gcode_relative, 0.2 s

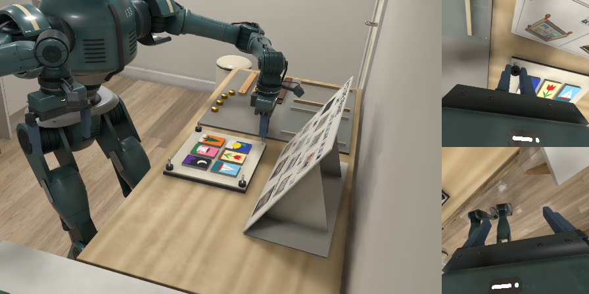R 327 -303 975, 0 -1 -100, 0 -100 1, 110. L 487 249 861, 1 1 -100, 41 -91 0, 19. Base. Camera 1136 -782 1504, -53 68 -51, 76 64 7

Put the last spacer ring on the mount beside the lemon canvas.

T2 G91 G1 X-0.3 Y0.4 Z-2.5 A0.0 B0.0 C0.0 S0.0
